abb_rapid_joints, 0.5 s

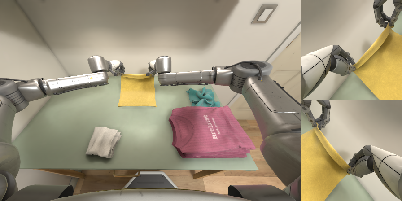R joints 77 38 -86 95 26 -56 77, 770 -14 879, 30 -1 -95, 90 34 28, 0, tips 18 46 134, 24 63 134, 9 61 138, -11 55 131. L joints 62 59 -72 102 30 -44 59, 772 215 879, 30 0 -95, -89 35 -28, 0, tips 19 -53 133, 25 -69 135, 5 -67 135, -11 -64 131. Torso joints 632. Base. Head 0 49. Camera 135 1 1327, 65 0 -76, 0 -100 0
T_ROB_R: MoveAbsJ [76.8,38.4,-85.8,95.3,25.8,-55.5,77.1], vmax, fine, tool0;
T_ROB_R: g_MoveTo 0.0;
T_ROB_R: Set_thumb [17.8,46.3,134.5];
T_ROB_R: Set_index [24.3,63.1,133.5];
T_ROB_R: Set_middle [8.6,60.7,138.1];
T_ROB_R: Set_ring [-11.4,55.4,131.0];
T_ROB_L: MoveAbsJ [62.1,59.0,-72.1,101.5,30.0,-43.6,58.9], vmax, fine, tool0;
T_ROB_L: g_MoveTo 0.0;
T_ROB_L: Set_thumb [19.0,-52.7,132.6];
T_ROB_L: Set_index [25.0,-68.5,134.9];
T_ROB_L: Set_middle [5.4,-67.5,134.9];
T_ROB_L: Set_ring [-11.2,-63.7,131.5];
Set_torso [631.7];
Set_base [0.0,0.0,0.0];
Set_head [0.0,48.8];

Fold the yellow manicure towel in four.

T_ROB_R: MoveAbsJ [76.0,37.1,-85.7,91.9,25.0,-53.4,76.4], vmax, fine, tool0;
T_ROB_R: Set_thumb [21.8,81.2,116.4];
T_ROB_R: Set_index [22.8,50.0,128.2];
T_ROB_R: Set_middle [5.6,42.8,129.1];
T_ROB_L: MoveAbsJ [61.6,57.1,-72.1,98.3,29.2,-42.1,58.3], vmax, fine, tool0;
T_ROB_L: Set_thumb [22.4,-80.4,116.6];
T_ROB_L: Set_index [22.7,-50.8,128.8];
T_ROB_L: Set_middle [5.6,-57.9,131.1];
Set_base [0.1,0.1,0.0];
Set_head [-0.2,48.8];
